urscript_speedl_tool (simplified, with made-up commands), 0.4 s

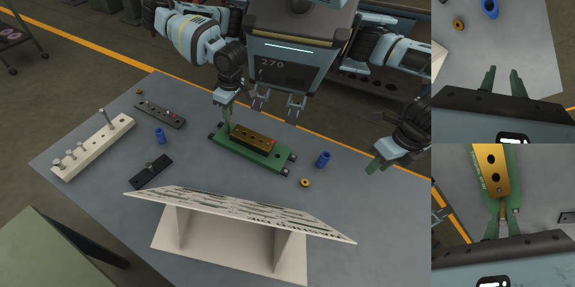R 32 527 535, -1 100 0, -55 0 -84, 17. L 432 518 308, -1 100 0, 97 1 26, 31. Base. Camera 650, -1 79 61, 100 2 0

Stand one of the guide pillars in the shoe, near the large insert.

right: speedl(in_tool([0.001, 0.001, 0.032, 0.02, 0.00, 0.00]), a=5)
right: rq_move(254)
left: speedl(in_tool([0.000, 0.000, 0.000, 0.00, 0.00, 0.00]), a=5)
left: rq_move(183)
set_base([0.000, 0.000, 0.000])
